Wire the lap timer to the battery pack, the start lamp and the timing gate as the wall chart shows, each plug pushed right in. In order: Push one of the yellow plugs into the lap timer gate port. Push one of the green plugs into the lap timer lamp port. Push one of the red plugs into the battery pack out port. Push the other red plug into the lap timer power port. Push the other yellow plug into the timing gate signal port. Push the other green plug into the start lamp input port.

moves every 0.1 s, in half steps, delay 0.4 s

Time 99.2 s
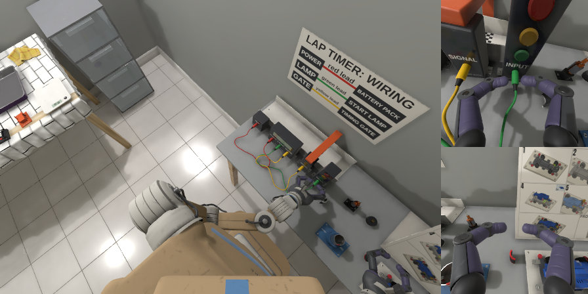C568 R619695227573531561564500423024t500479630i500520630e572682131 L580720294574547549564476427019t500518630i500482631e472688256

L430444492526498500500e450506493
L416452494533498501500e436506493
L415464498530498500500
L419472499526498500500
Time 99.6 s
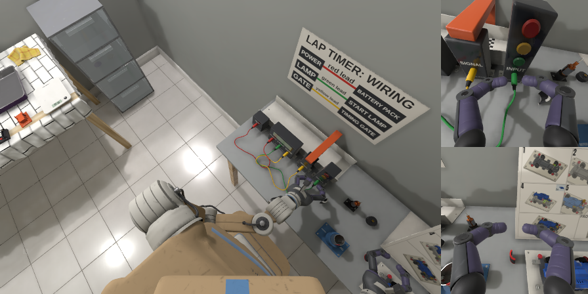C568 R619695228573531561564500423024t500479630i500520630e572682131 L578715293574547549564477427022t500520630i500481631e469689255

L432478502518498499500
L446480502512498498500
L468486503
L488494500502500500500
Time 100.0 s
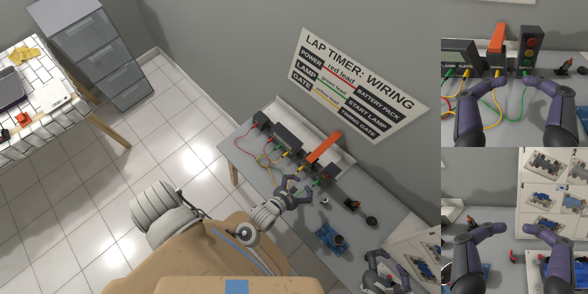C568 R619695227573531561564500423024t500479630i500520630e572682131 L561704291573536558564493423023t500520630i500480631e457690253

hold
hold
hold
hold
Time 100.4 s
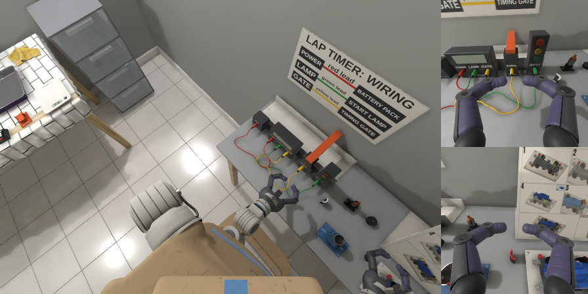C568 R619695228573531561564500423024t500479630i500520630e572682131 L550700291573531561564500423023t500520630i500480631e446689253

hold
hold
hold
hold
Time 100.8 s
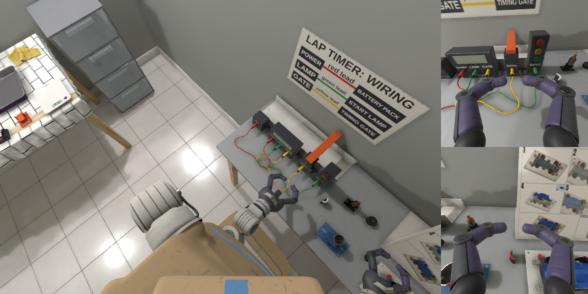C568 R619695228573531561564500423024t500479630i500520630e572682131 L550700291573531561564500423023t500520630i500480631e446689253

hold
hold
hold
hold
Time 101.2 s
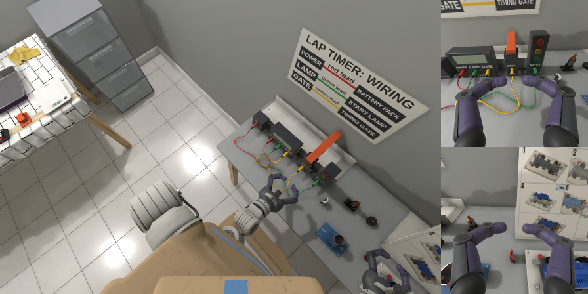C568 R619695228573531561564500423024t500479630i500520630e572682131 L550700291573531561564500423023t500520630i500480631e446689253

done
